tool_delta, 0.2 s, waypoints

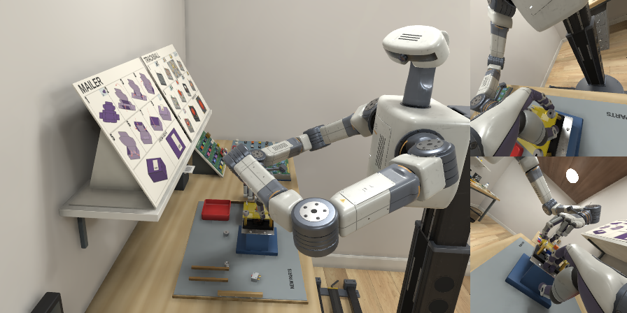R 94 644 1179, -4 81 -58, -3 -59 -81, 28, tips 15 25 124, 24 68 126, 6 68 125, -10 40 66, -22 39 59. L 112 585 1050, 1 100 0, -75 1 -66, 35, tips 15 -27 125, 26 -73 126, 11 -82 128, -9 -40 65, -21 -38 59. Base. Camera 1579, 1 36 93, 100 -2 0

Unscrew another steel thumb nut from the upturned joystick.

R500491508502502500485t500499500i500500500m499487497r500500500l500500500 L481486501499498497485t500500500i497507499m494523494r500500501l500499501 B500500500
